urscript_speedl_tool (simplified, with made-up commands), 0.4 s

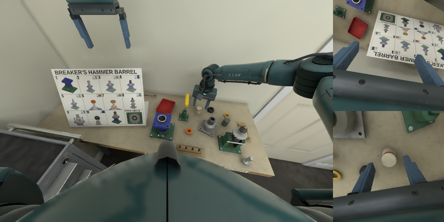R 195 480 446, 1 100 1, -94 1 34, 56. L -182 137 393, 0 100 0, -100 0 0, 110. Base. Head 0 50. Camera 544, 0 77 64, 100 0 0

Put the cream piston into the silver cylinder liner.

right: speedl(in_tool([0.000, 0.003, 0.049, 0.00, 0.00, 0.00]), a=5)
right: rq_move(125)
left: speedl(in_tool([0.000, 0.000, 0.000, 0.00, 0.00, 0.00]), a=5)
left: rq_move(0)
set_base([0.000, 0.000, 0.000])
set_head([0.00, 0.00])
